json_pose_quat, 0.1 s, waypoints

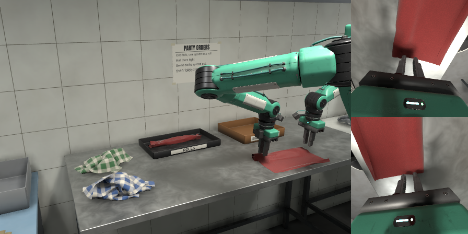R 457 -151 53, 9 -1 -100, 99 -7 9, 20. L 482 114 54, 10 -2 -99, -99 8 -10, 20. Base. Camera -411 1031 567, 85 -46 -27, -48 -88 -3
{"right": {"position": [0.457, -0.151, 0.053], "rotation": [0.036, 0.732, 0.679, 0.031], "gripper": 0.020}, "left": {"position": [0.482, 0.114, 0.054], "rotation": [0.030, -0.677, 0.734, -0.041], "gripper": 0.020}, "base": [0.000, 0.000, 0.000]}

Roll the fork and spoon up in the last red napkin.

{"right": {"position": [0.468, -0.153, 0.051], "rotation": [0.027, 0.733, 0.680, 0.019]}, "left": {"position": [0.493, 0.113, 0.053], "rotation": [0.021, -0.678, 0.734, -0.028]}, "base": [0.000, -0.001, 0.000]}
